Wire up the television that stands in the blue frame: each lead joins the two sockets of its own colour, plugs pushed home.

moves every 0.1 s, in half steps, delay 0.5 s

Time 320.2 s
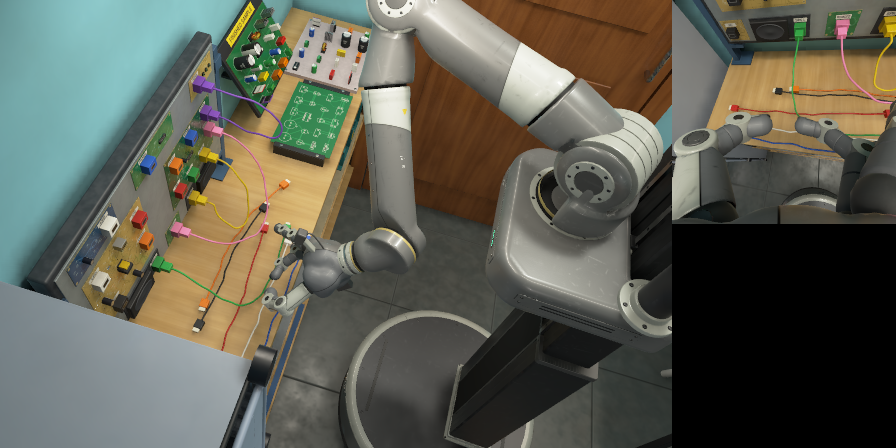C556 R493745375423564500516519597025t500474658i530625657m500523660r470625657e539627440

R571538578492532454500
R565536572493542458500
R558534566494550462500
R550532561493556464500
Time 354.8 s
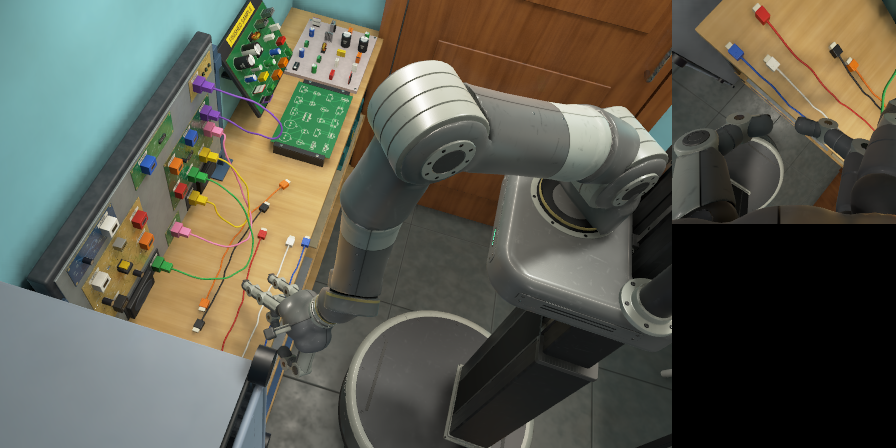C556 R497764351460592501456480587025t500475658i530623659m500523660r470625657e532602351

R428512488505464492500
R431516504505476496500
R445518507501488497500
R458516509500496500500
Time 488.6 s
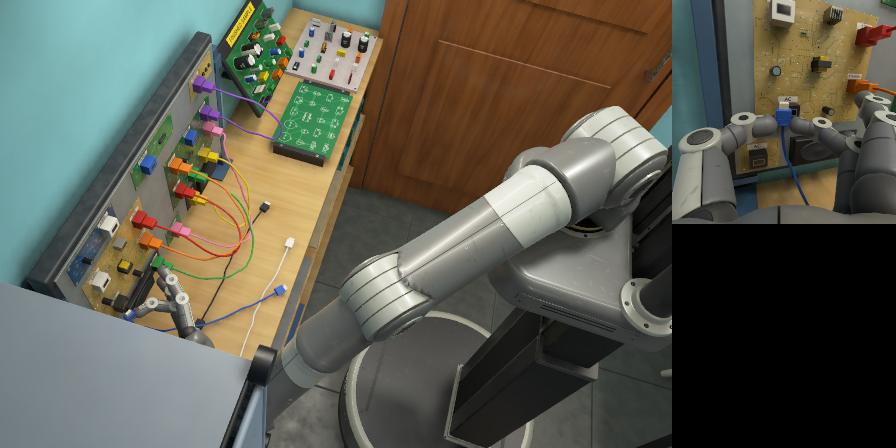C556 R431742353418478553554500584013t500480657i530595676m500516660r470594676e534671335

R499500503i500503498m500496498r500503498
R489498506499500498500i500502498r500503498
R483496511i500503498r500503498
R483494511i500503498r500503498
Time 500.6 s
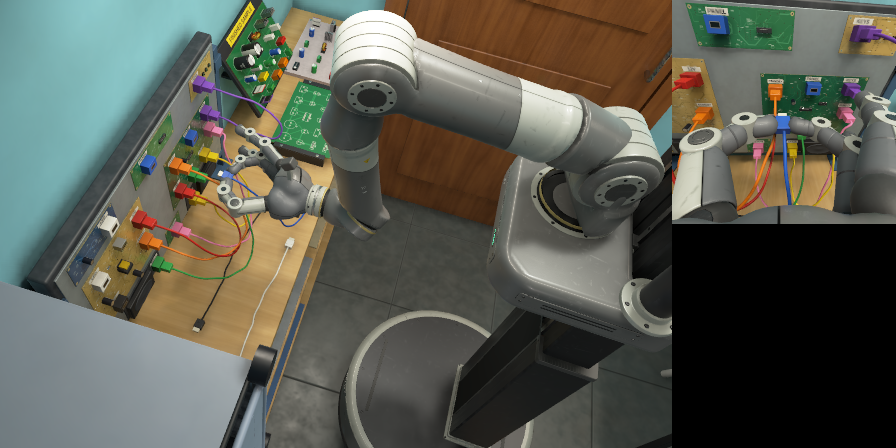C556 R467716420406509532532500595011t500481657i530595676m500515660r470594676e523613385

R488494519497502492500t500521487m500467477
R493496509499500496500t500520488i500499500m500469478
R497498503t500517491i500496502m500473483r500497502
Rt500514493i500493503m500477487r500493503
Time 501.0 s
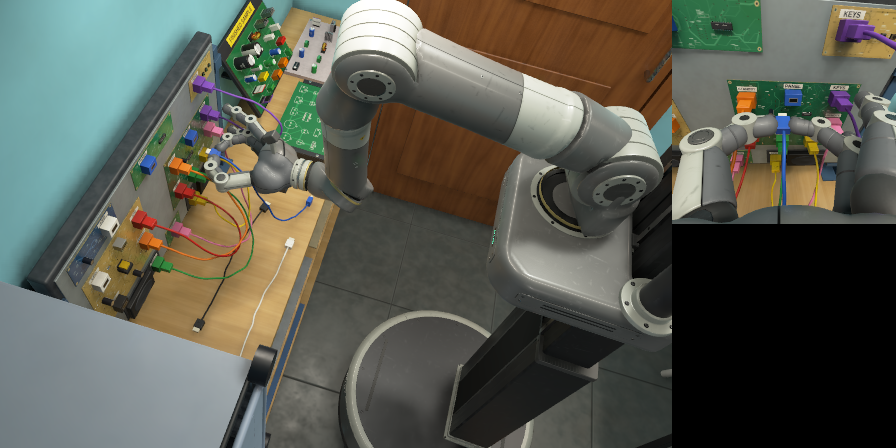C556 R460716433406514532532500595011t500481657i530595676m500515660r470594676e523610388

Rt500511495i500495502m500482491r500494502
Ri500499500m500483491r500499500
Rt500511495i500503499r500503499
Ri500504498r500505498
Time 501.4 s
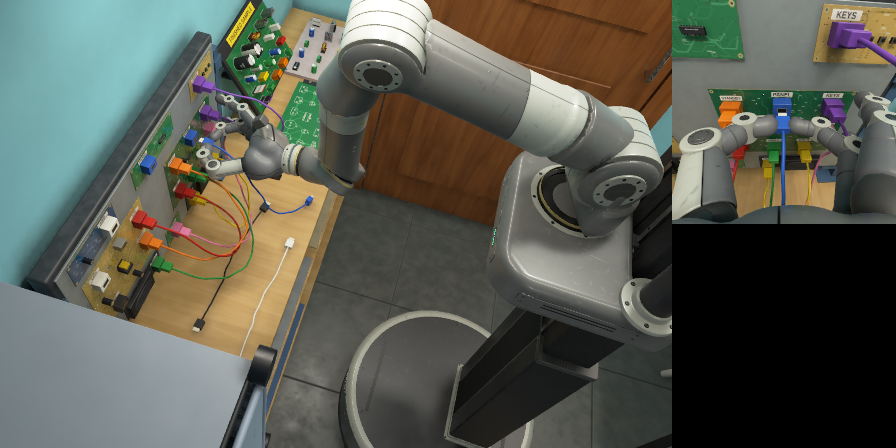C556 R457715438407519532533500595011t500481657i530595676m500515660r470594676e525607388

R500500500499500498500
R498500501496502489500i500503499r500503499e508478480
R496498501492502479500
R494496500494500483500t500512494m500481490
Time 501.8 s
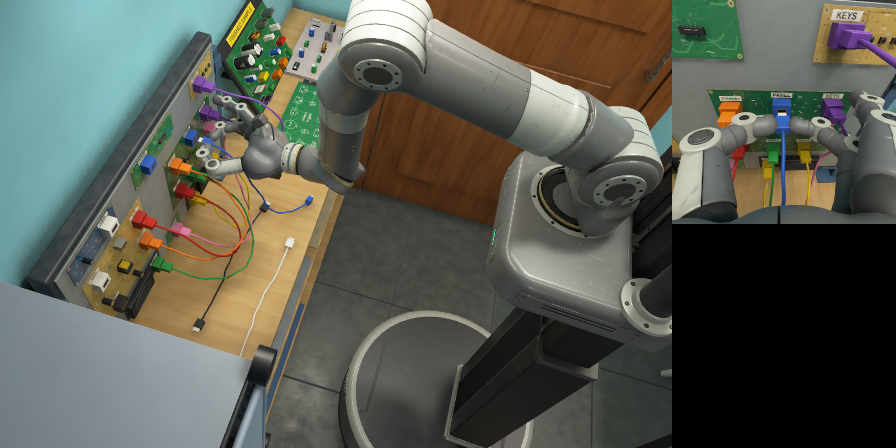C556 R457714438407519532532500595012t500480658i530589678m500515660r470589678e525607388

R492498503t500514492m500478487
R491500503i500499500r500499500
R491502503499502498500t500511495m500483491
R492500503
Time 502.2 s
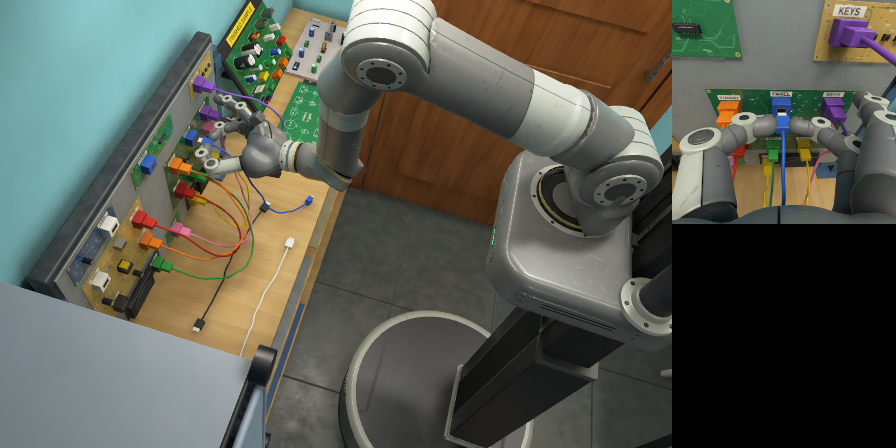C556 R456715438409525532533500594012t500480658i530593677m500515660r470594677e526605386

R489500504t500513493i500501500m500480488r500501500
R486502503t500515492m500476486
R484502504t500517491m500474484
R482500504t500519489m500471481
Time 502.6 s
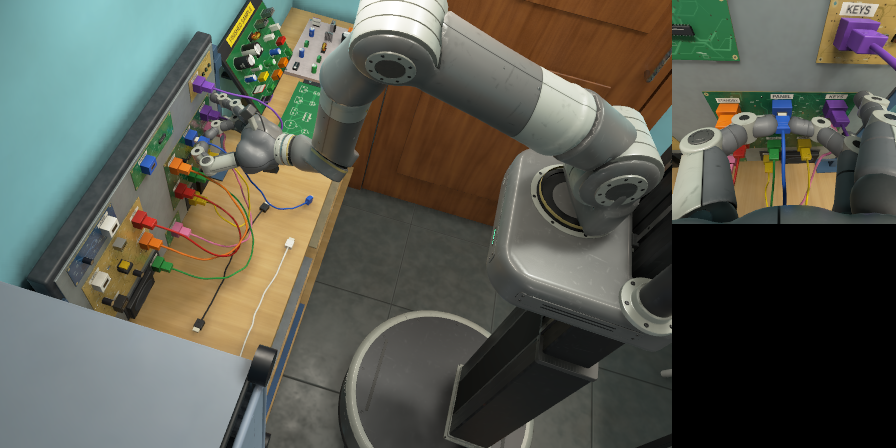C556 R455715438410530531533500594011t500480658i530594677m500515660r470594677e527601385

R481500507t500521488m500468479
R477502508t500521487m500467477
R475502507
R475502507
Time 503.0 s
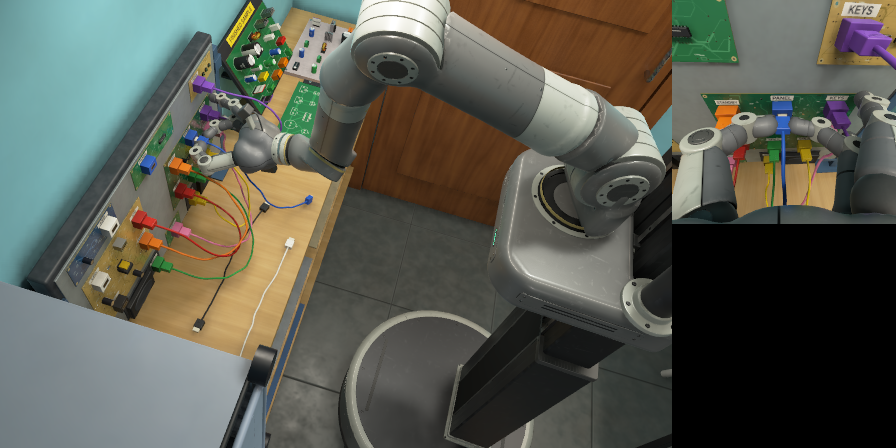C556 R454715439411531532534500594011t500480657i530594677m500515659r470594676e528600384

R475500507
R471500508
R467500510
R464500511
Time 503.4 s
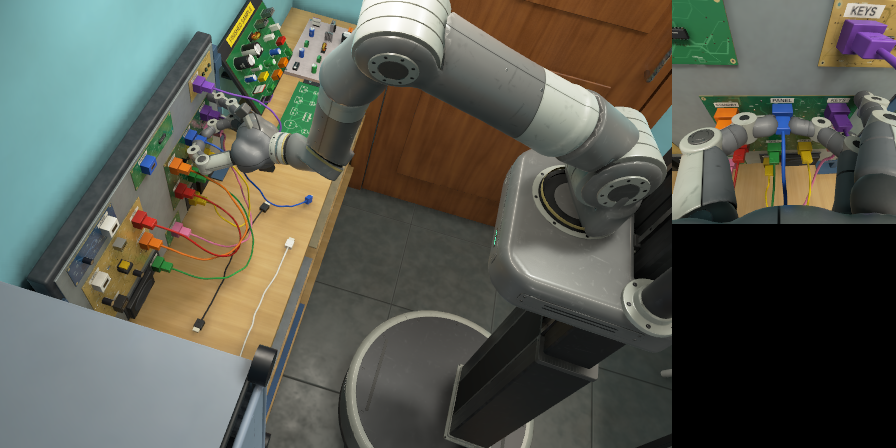C556 R452715439411531532534500594011t500481657i530594677m500515659r470595677e527601384

R462500512
R462500512501500502500e496510495
R466500510e496508495
R481500507e499502498
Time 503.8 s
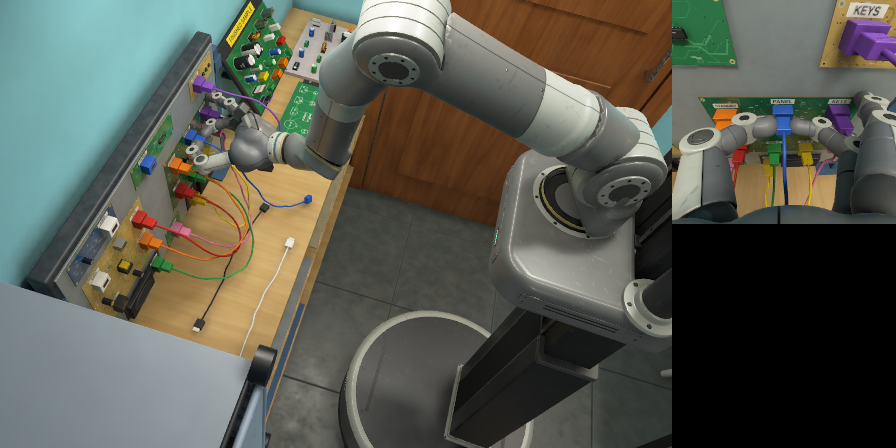C556 R452715439411532532534500594012t500481656i530594677m500516659r470594677e527601385

R494500502e500498500
R498500501
R496500501
hold
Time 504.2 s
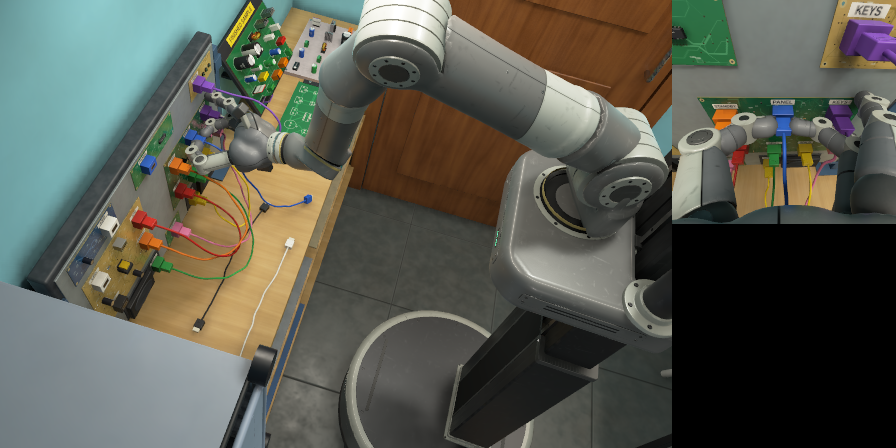C556 R452715439411531532534500594012t500481655i530595677m500516658r470594677e527601384

hold
hold
hold
hold
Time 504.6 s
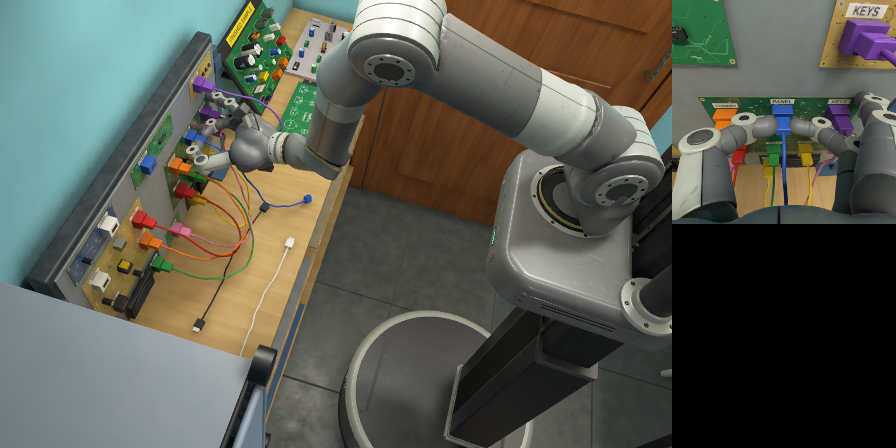C556 R452715439410531532533500594011t500481656i530595677m500515659r470594677e527601384

hold
hold
hold
hold
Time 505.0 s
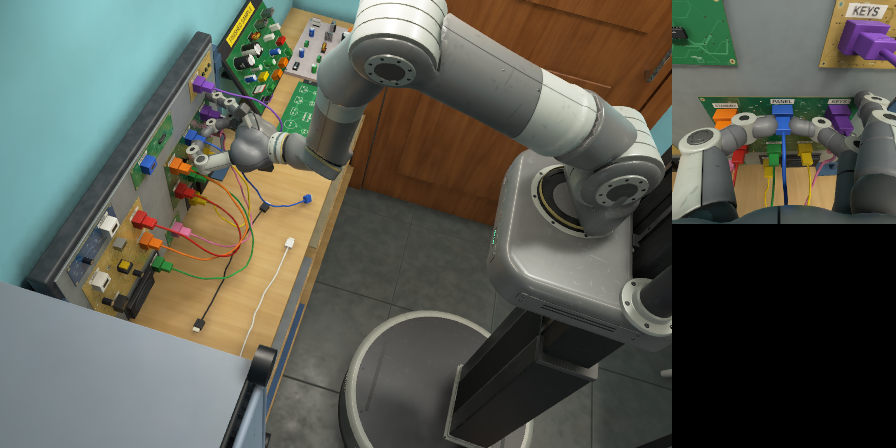C556 R452715439410531532533500594011t500481657i530595677m500515659r470594677e527601384

hold
hold
R500500500
hold
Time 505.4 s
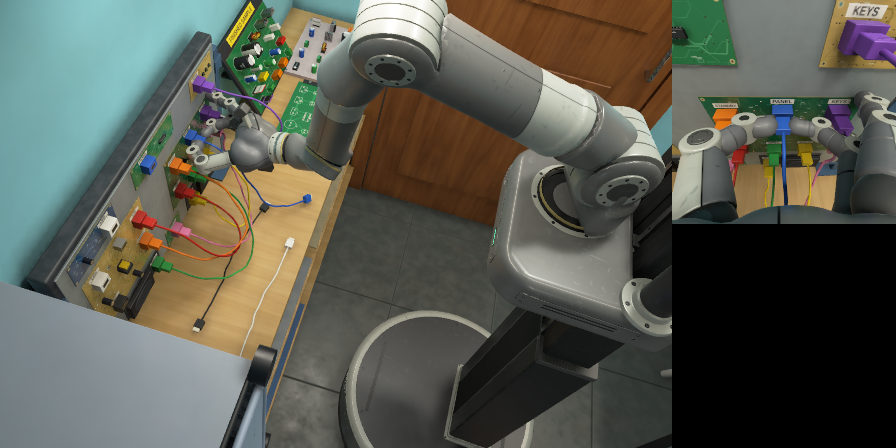C556 R452715439410531532533500594011t500481657i530595677m500515659r470594677e527601384

hold
hold
hold
Rt500519489i500504498m500471481r500504498
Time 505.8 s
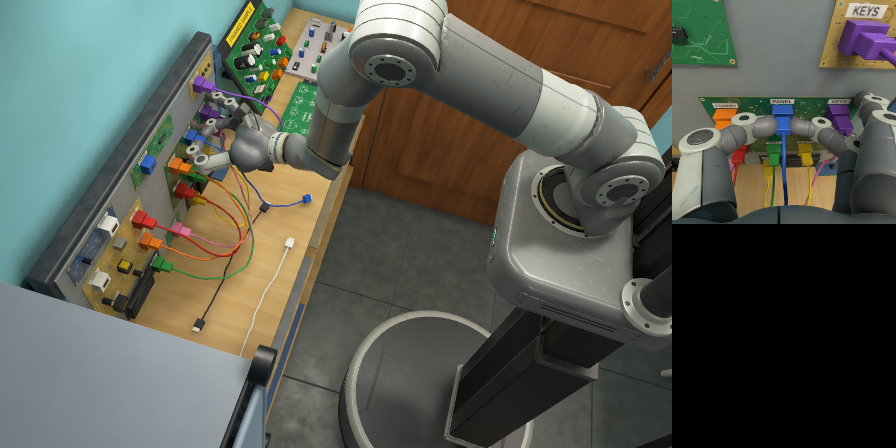C556 R452715439410531532533500594011t500481657i530595677m500515659r470594677e527601384

Rt500508495i500515492m500486492r500516491
Rt500496501i500522487m500504500r500517491
Rt500493501m500509501r500526483
Rt500492502i500515489m500511501r500517488
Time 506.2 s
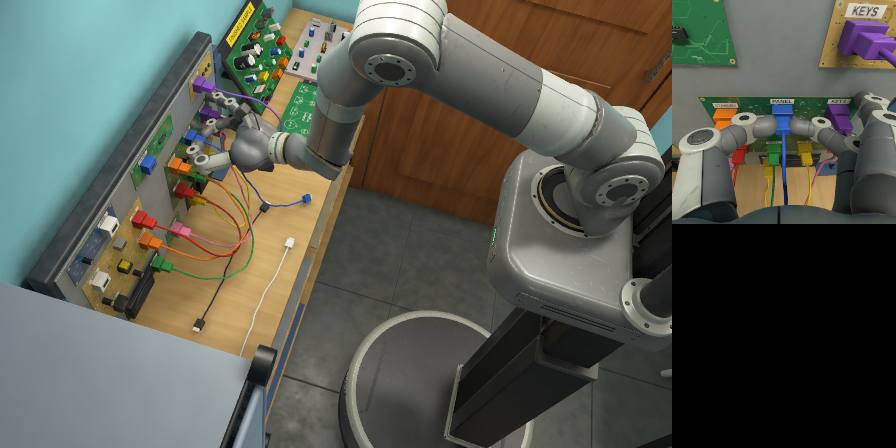C556 R452715439410531532533500594011t500481657i530595677m500515659r470594677e527601384

Rt500493501i500511491m500509501r500511491
Rm500503501r500504496
Rt500499500
R506496498496500501500r500504497
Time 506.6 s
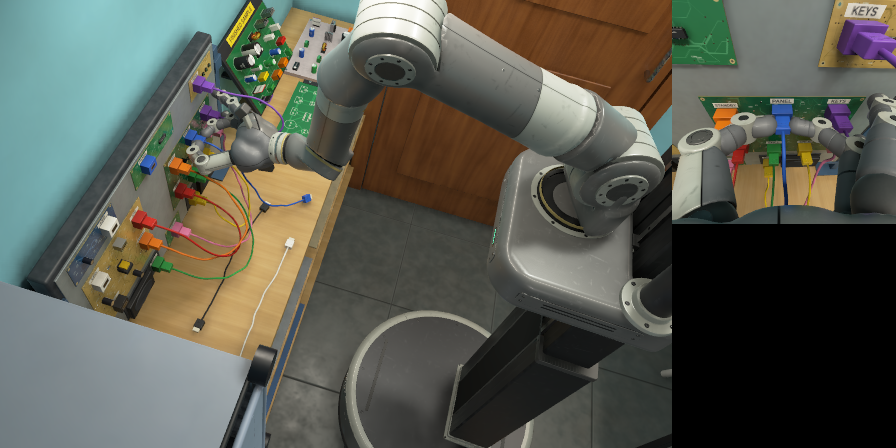C556 R452715439410531532533500594014t500479657i530611668m500517659r470609669e527601384

R512492493493500505500t500501500m500499500
R522488484490500508500r500504496
R530486472491500510500r500501499
R531488463493500511500
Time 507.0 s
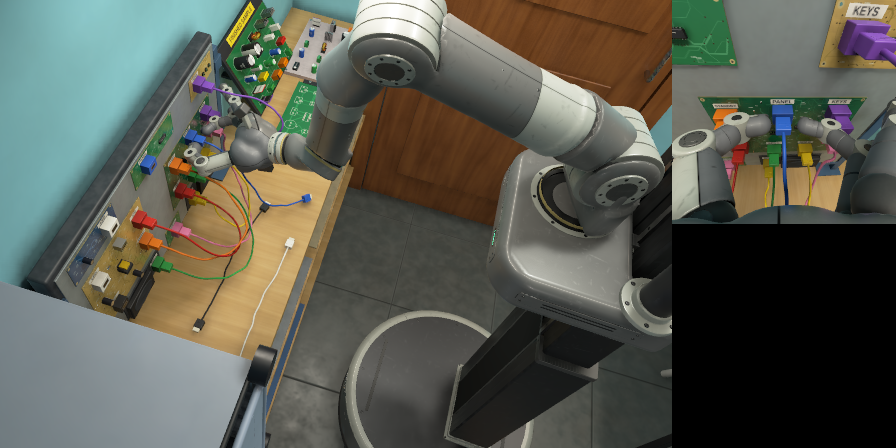C556 R452715439410531532534500594030t500472658i530623658m500526660r470622660e527601384

R529492457495500510500e499500492
R528496454496500508500
R526498450499500504500
R525498451501500504500
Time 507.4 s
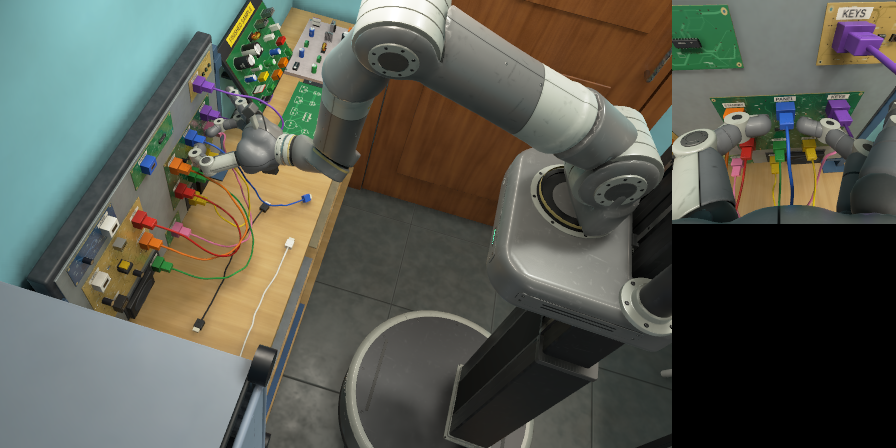C556 R456713436409529530533507594029t500473658i530624657m500525660r470625657e528599386

R525496451
R527496452501500502500
R528494456e504496469
R525494463502500499500e505496473
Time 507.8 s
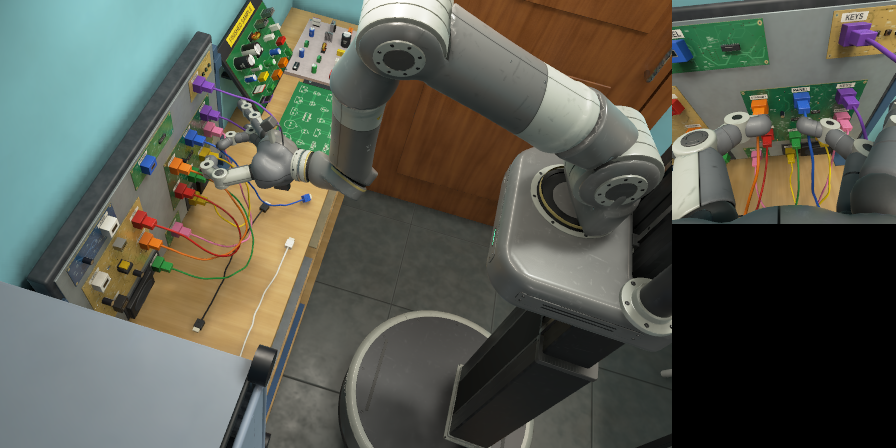C556 R462711428408524530533512594029t500473658i530624657m500525660r470625657e529598385

R521496469
R515498482
hold
hold
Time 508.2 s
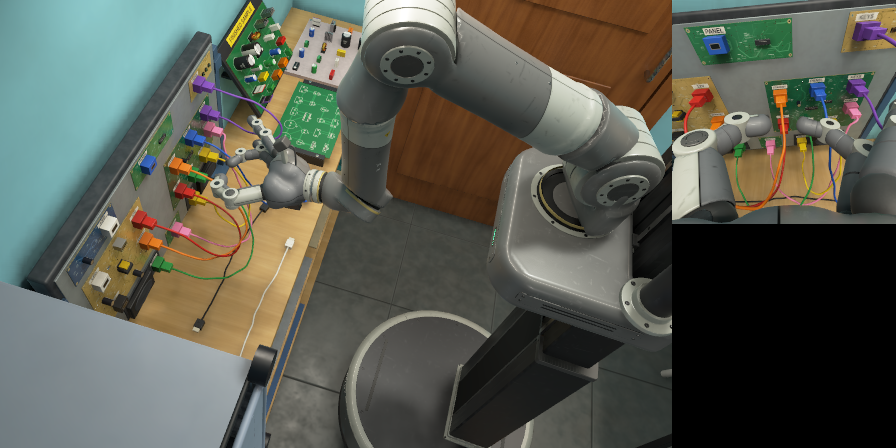C556 R468710417407523530533512594029t500473658i530624657m500525660r470624657e529597380

hold
hold
hold
hold
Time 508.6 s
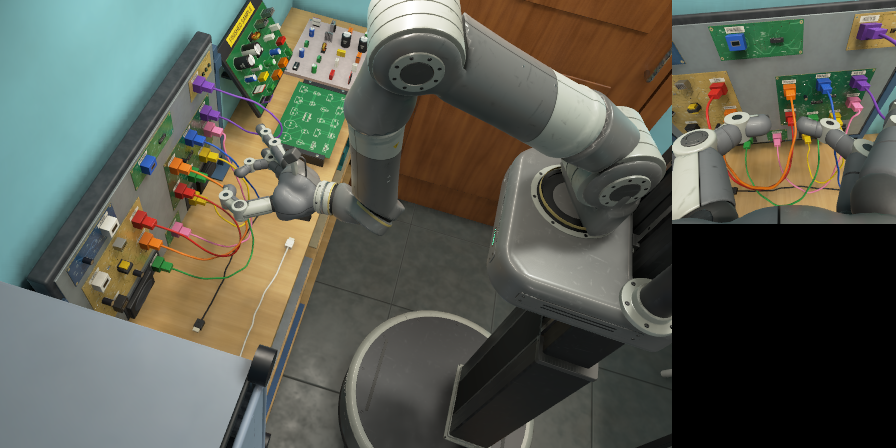C556 R472709410407523530533511594029t500473658i530624657m500525660r470624657e530595376

hold
hold
hold
hold
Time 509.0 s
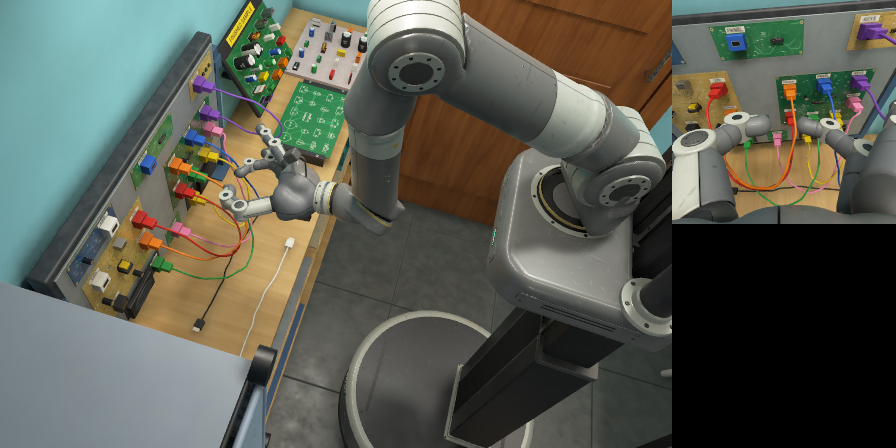C556 R472709410407523530533511594029t500473658i530624657m500525660r470624657e530596376

hold
hold
hold
hold
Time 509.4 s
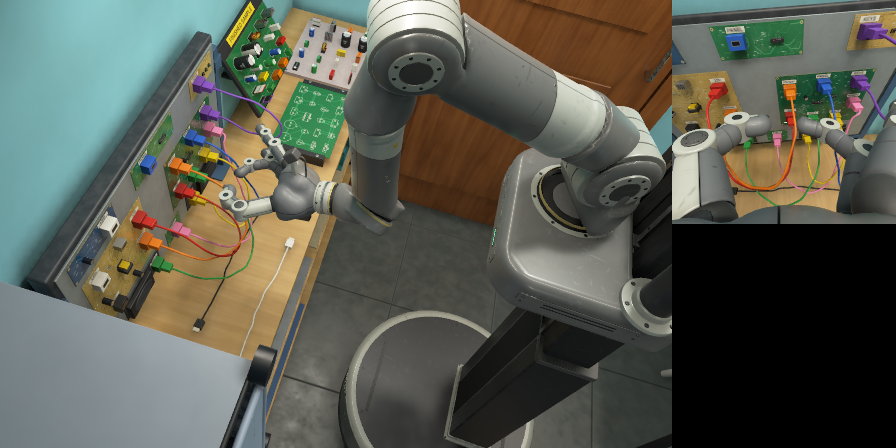C556 R472709410407523530533511594029t500473658i530624657m500525660r470624657e530596376

hold
hold
hold
hold
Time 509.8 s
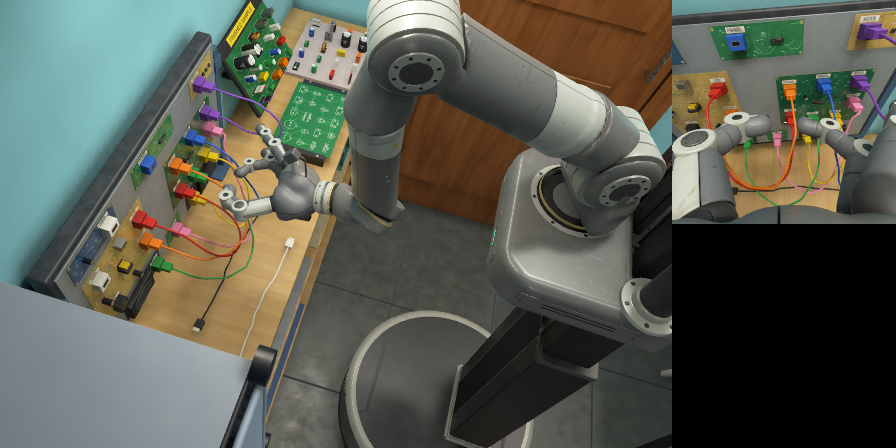C556 R472709410407523530533511594029t500473658i530624657m500525660r470624657e530596376

hold
hold
hold
hold
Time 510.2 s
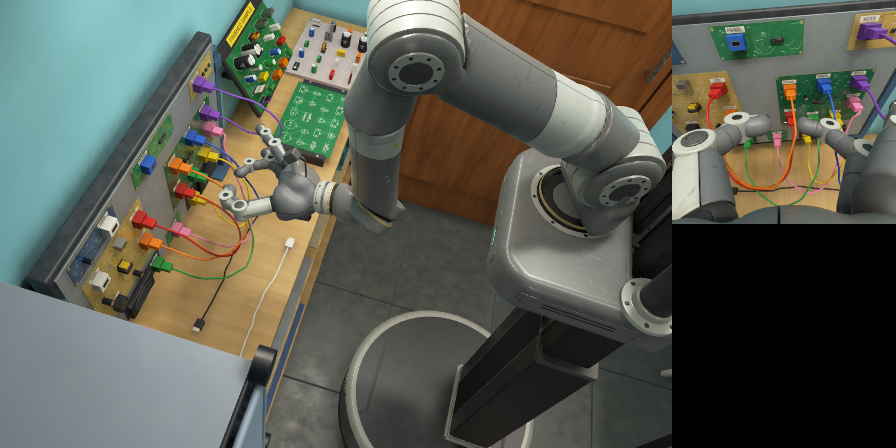C556 R472709410407523530533511594029t500473658i530624657m500525660r470624657e530596376

hold
hold
hold
hold
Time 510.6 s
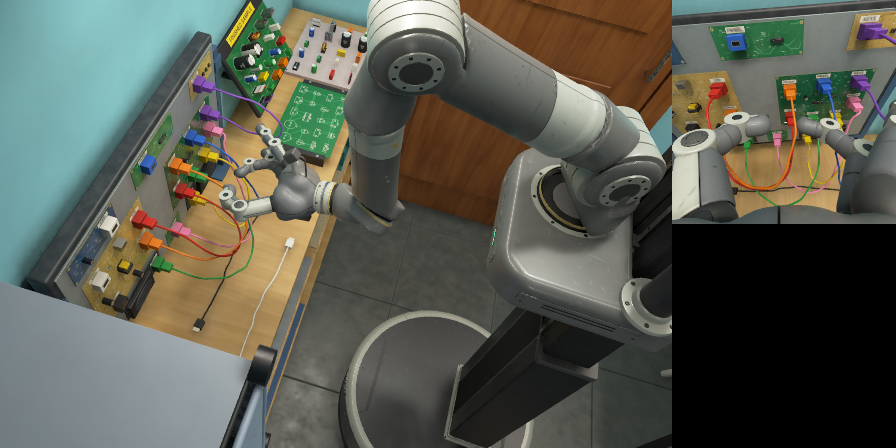C556 R472709410407523530533511594029t500473658i530624657m500525660r470624657e530596376

hold
hold
hold
hold
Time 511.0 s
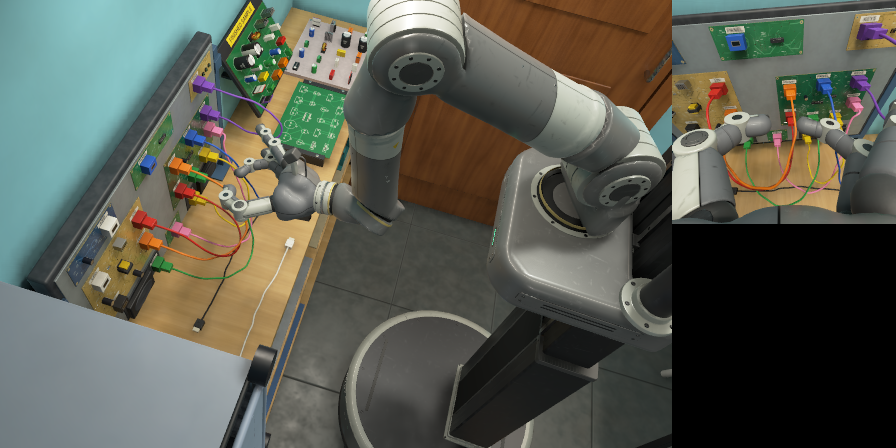C556 R472709410407523530533511594029t500473658i530624657m500525660r470624657e530596376

hold
hold
hold
hold
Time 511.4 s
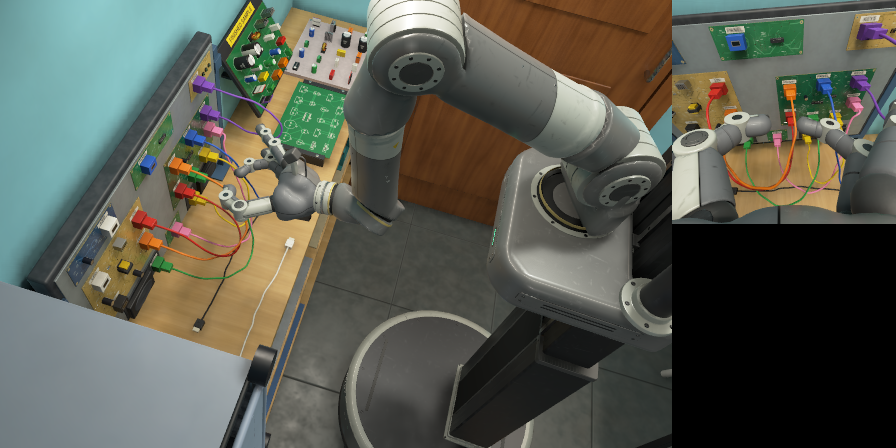C556 R472709410407523530533511594029t500473658i530624657m500525660r470624657e530596376

hold
hold
hold
hold
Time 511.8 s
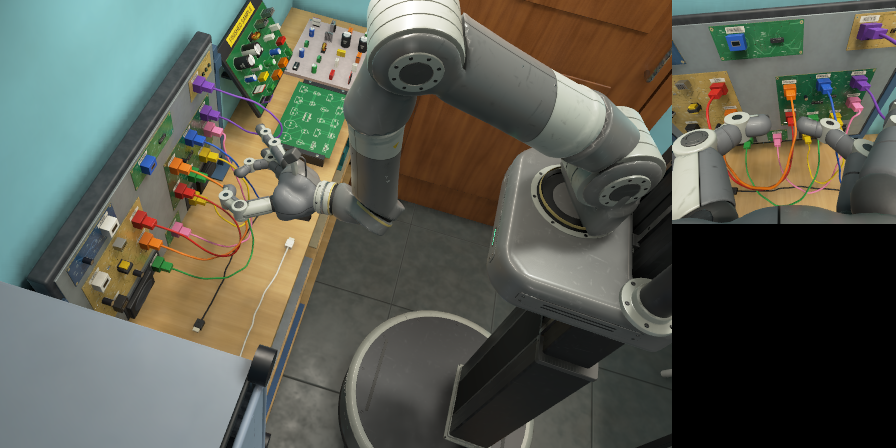C556 R472709410407523530533511594029t500473658i530624657m500525660r470624657e530596376

hold
hold
hold
hold
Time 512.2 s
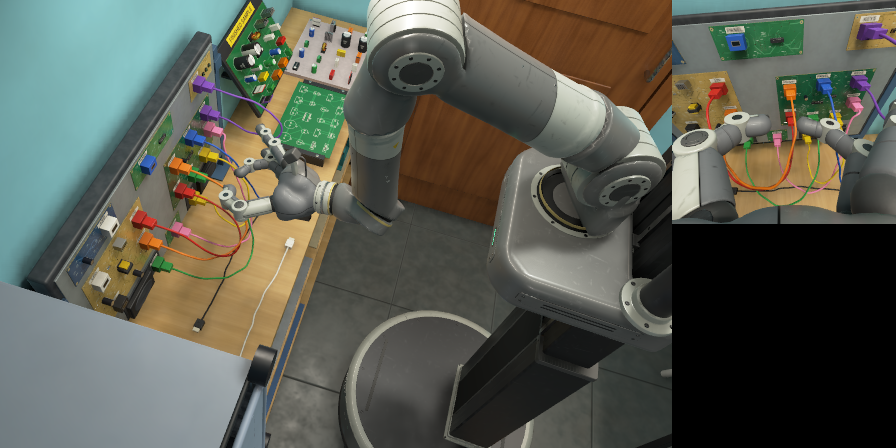C556 R472709410407523530533511594029t500473658i530624657m500525660r470624657e530596376

hold
hold
hold
hold
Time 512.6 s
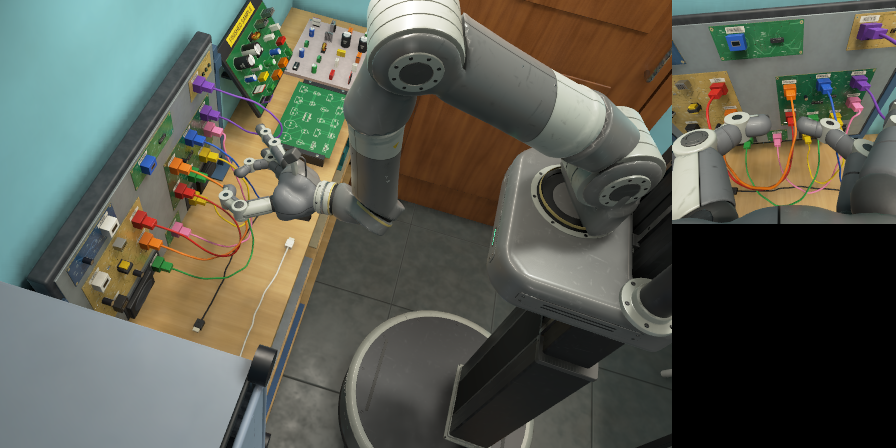C556 R472709410407523530533511594029t500473658i530624657m500525660r470624657e530596376

hold
hold
hold
hold
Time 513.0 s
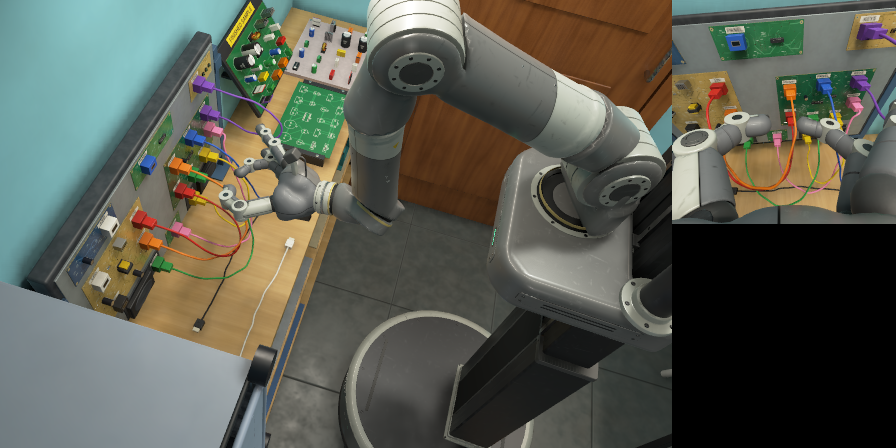C556 R472709410407523530533511594029t500473658i530624657m500525660r470624657e530596376

hold
hold
hold
hold
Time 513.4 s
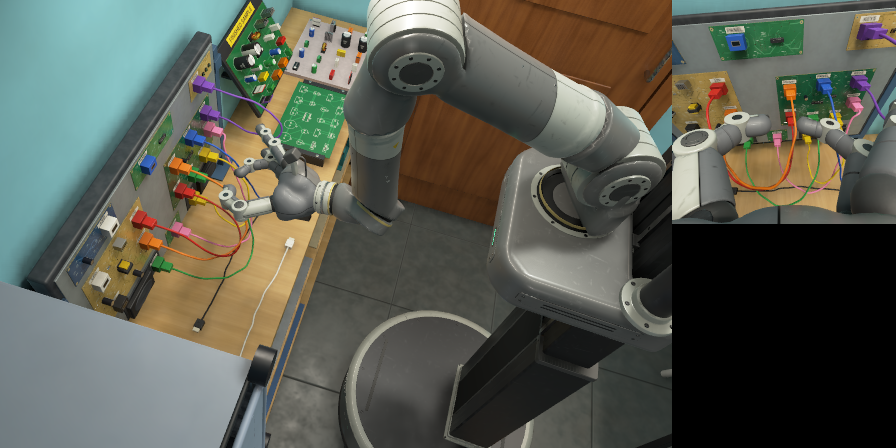C556 R472709410407523530533511594029t500473658i530624657m500525660r470624657e530596376

hold
hold
hold
hold
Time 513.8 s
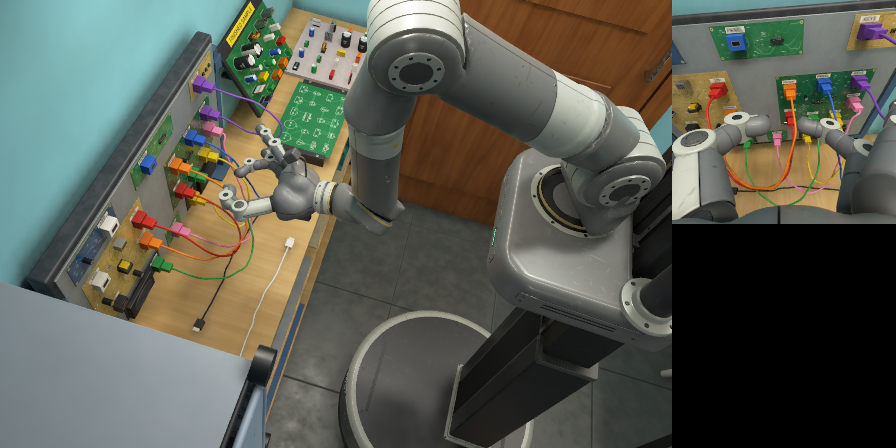C556 R472709410407523530533511594029t500473658i530624657m500525660r470624657e530596376

hold
R516500496502502499500t500501500m500497499
R531500493499506496500t500505498i500496503m500490496r500496504
R543502491495514491500t500502499i500499500m500496498r500499500
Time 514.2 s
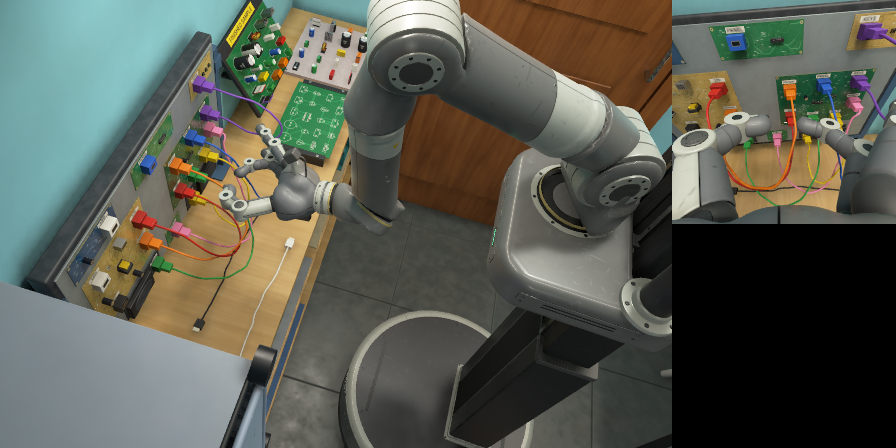C556 R472709410407523530533511594029t500473658i530624657m500525660r470624657e530596376

R552506490495524485500t500507497i500495504m500490495r500495504
R560514495490536478500t500499501i500503497m500504502r500502498
R566524501484546474500
R573532507481552473500i500504497
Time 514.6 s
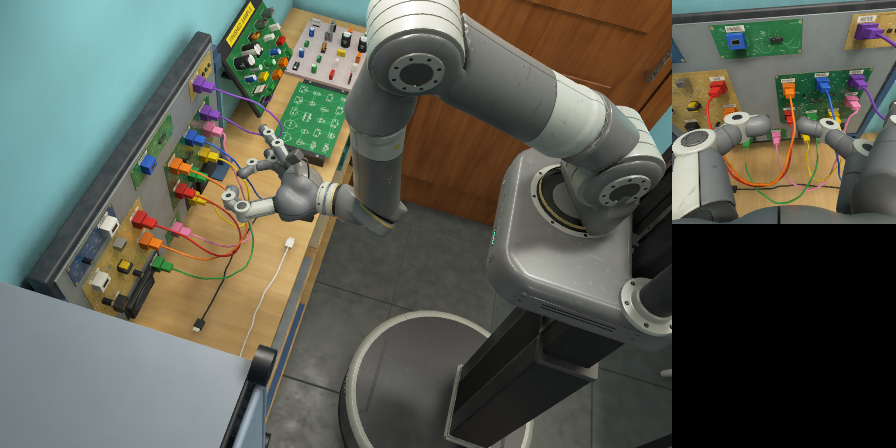C556 R474709410408523531534510594028t500473658i530624657m500525660r470624657e530596376

R578540514479554471500
R578546521475554473500r500501499
R574552526471554474500
R567558533468556478500
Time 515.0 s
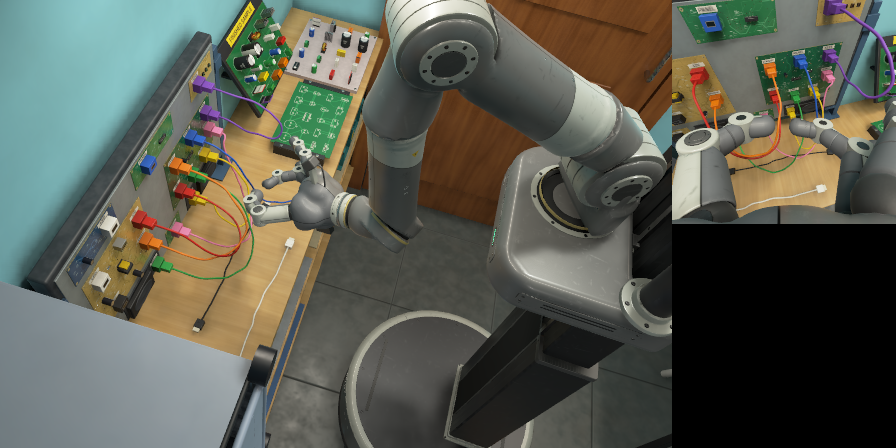C556 R487712408421537548555511583018t500477657i530622659m500518658r470622659e535589371

R563560539468556482500
R556564543465556485500
R550566550464556490500
R540566558464554496500e492522605
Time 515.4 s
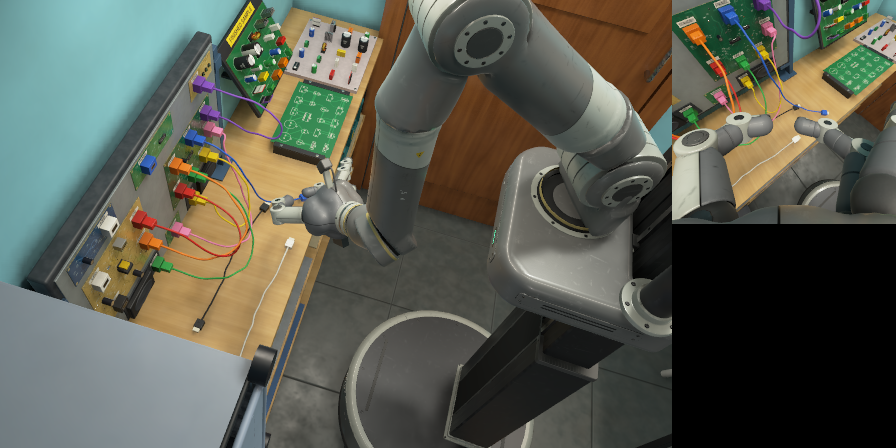C556 R505722412454560565585509552024t500475658i530625656m500522660r470624657e540582370

R531566561464554500500
R520568565466554506500
R510568567470552511500
R499564568472550517500
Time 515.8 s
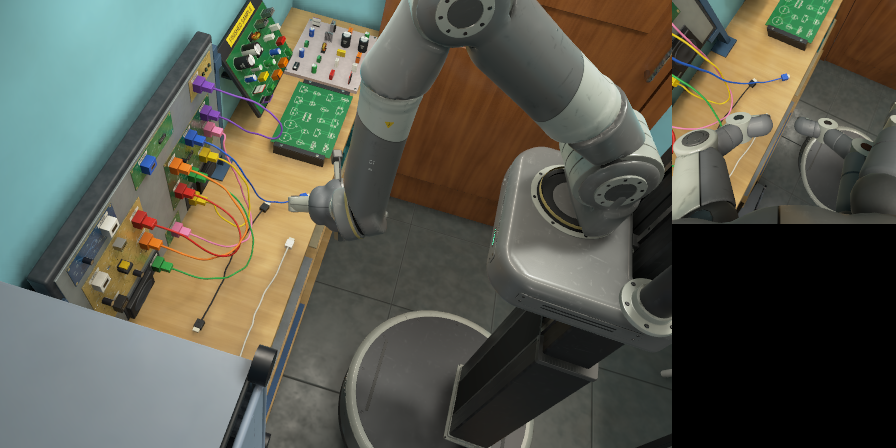C556 R520736421490580560599505510025t500475658i530625657m500522660r470625657e539582382

R487562571476550522500
R474558569482548526500
R464552564484544527500
R453542551489536521500
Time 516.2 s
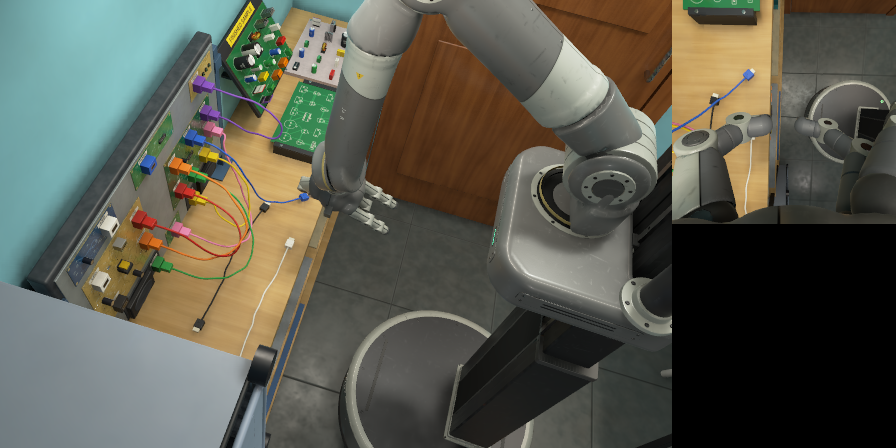C556 R526750432507591541596505472025t500475658i530625657m500522660r470625657e537589405

R447534541493526515500
R450526527495516510500
R462520514498506507500
R481512505
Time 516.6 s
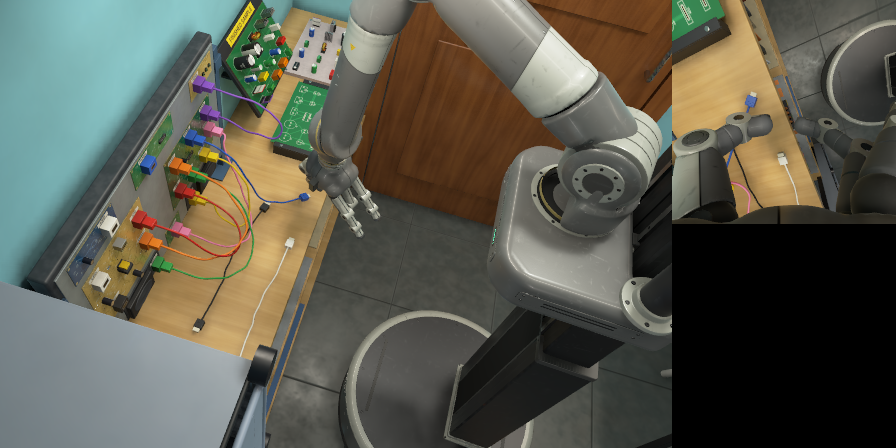C556 R522766449503598519573511433025t500475658i530625657m500522660r470625657e540600427

hold
R500498500500500500500
hold
hold
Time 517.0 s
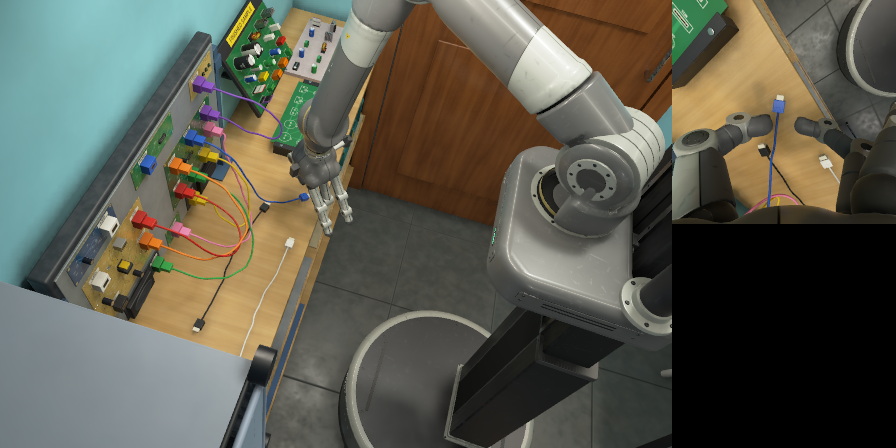C556 R511773457496599514559513420025t500475658i530625657m500522660r470625657e544610440

hold
R500500500
R500500500
hold
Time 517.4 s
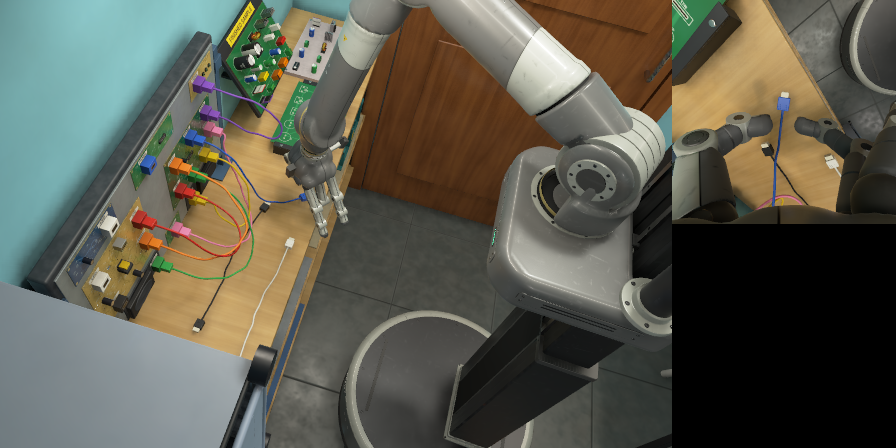C556 R510774457495599514559514420025t500475658i530625657m500522660r470625657e544612441

hold
R498514501496504495500
R495528504490508491500
R496536508487508488500
R496536506487508488500
R496534501491506493500
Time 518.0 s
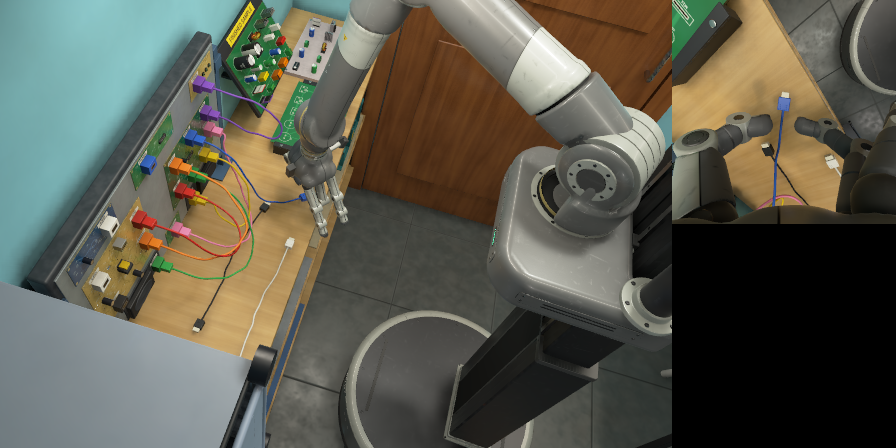C556 R509774457495599514559514420025t500475658i530625657m500522660r470625657e544612441

R498530501
R500524500500500500500
R500516500
R499508498
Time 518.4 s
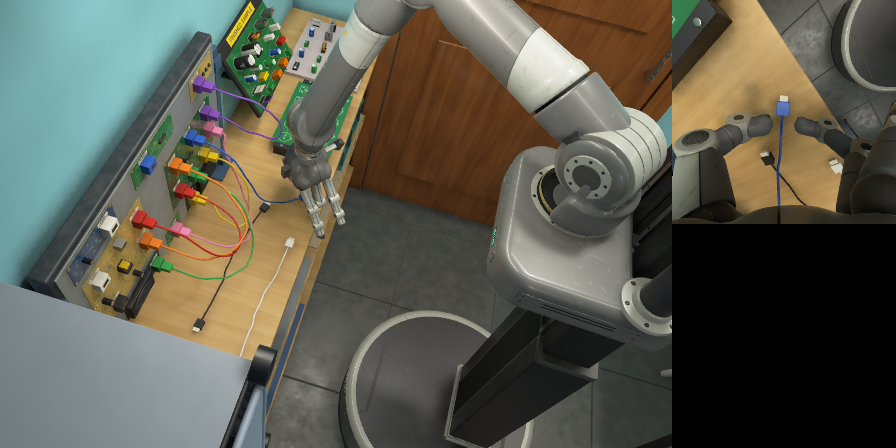C556 R509779458502600508556505417025t500475658i530625657m500522660r470625657e550621451

hold
Rm500501501
Rt500500501
Rt500504501m500497501
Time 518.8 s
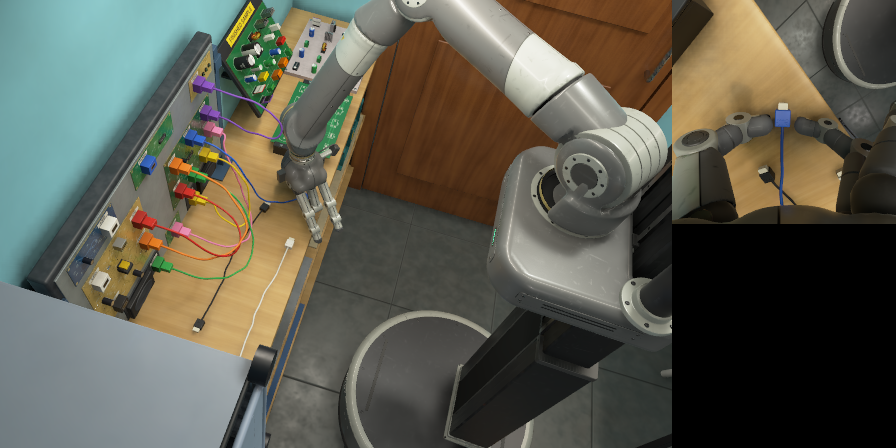C556 R509786458506600504554500416025t500475658i530625657m500522660r470625657e551630454

Rt500505501m500496501
hold
Rt500503501m500496501
Rt500503501m500496501
Rt500498500m500500501
Rt500500499i500498502m500498499r500498502
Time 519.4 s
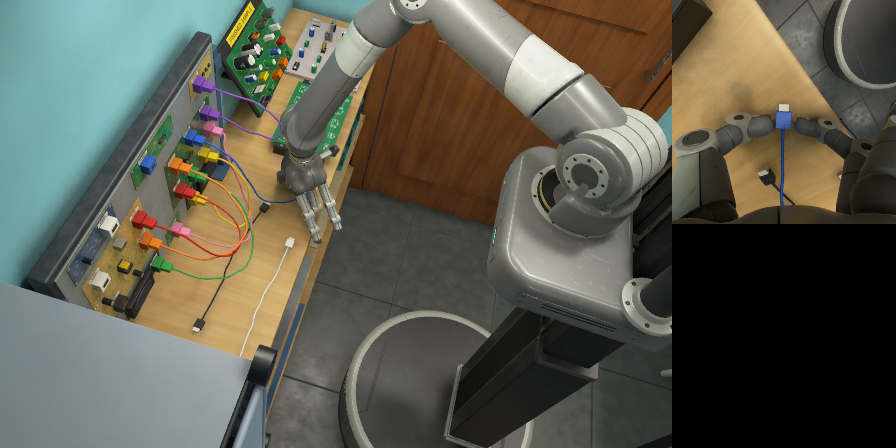C556 R509786458506600504554500416024t500475657i530625657m500522659r470625657e551630454

Rt500502498i500494505m500495497r500493506
Ri500493506m500494497
R500498500i500493506r500492506
R502490499t500504499i500492506m500494498r500492506
R500476500i500492506r500492506
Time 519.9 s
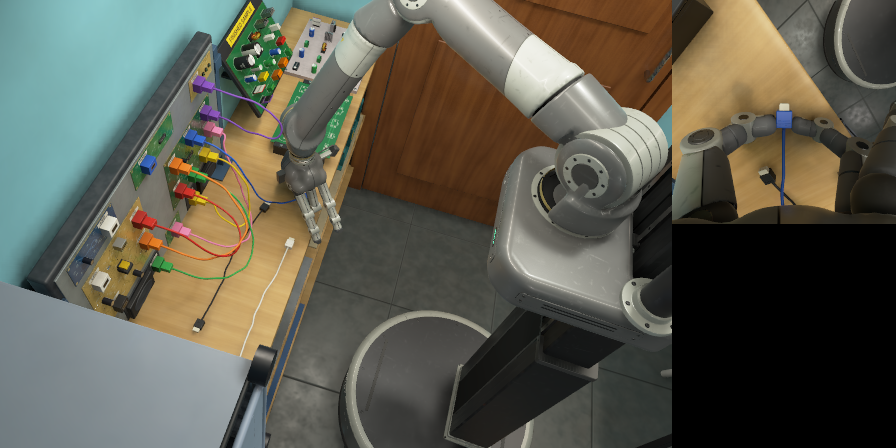C556 R508786458506600504554500416015t500479658i530625657m500518660r470625657e551630454

R499468498i500492506r500492505
R500466500t500504499i500492505m500494498r500492505
R502470499i500493504r500492505
R501480502i500497502m500493497r500492505
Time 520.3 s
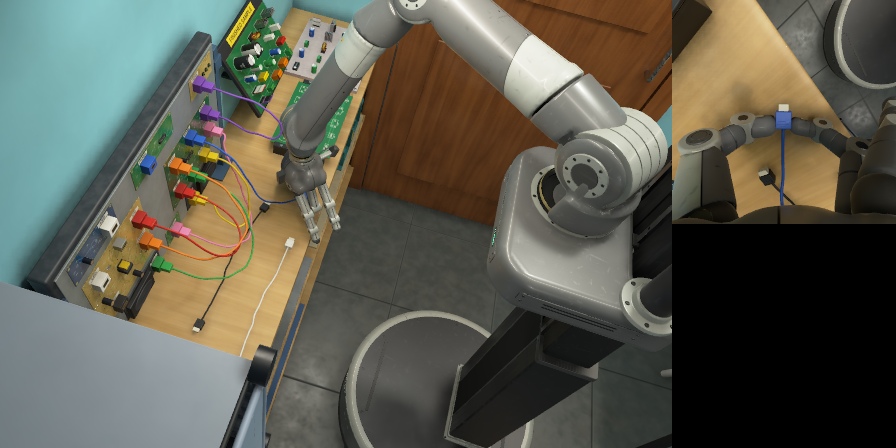C556 R508786458506600504554500416014t500479657i530619662m500517659r470618662e551630454

R500494500i500495503r500492505
Ri500495503r500493504
Rt500504498i500497501
R502498499i500498501r500498501
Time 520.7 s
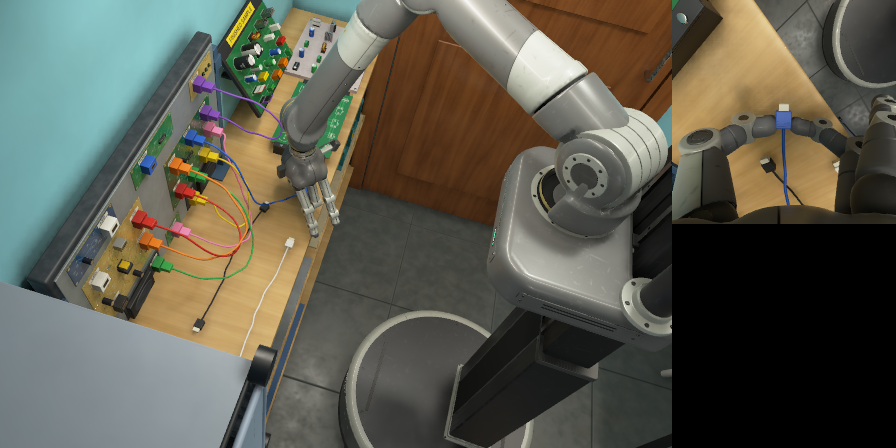C556 R509780458506600504554500416013t500480657i530610669m500517659r470608669e552625454

R511490496i500498501r500499500
R524480491498498501500i500496502
R541468483496492499500
R554456472494484500500r500498501
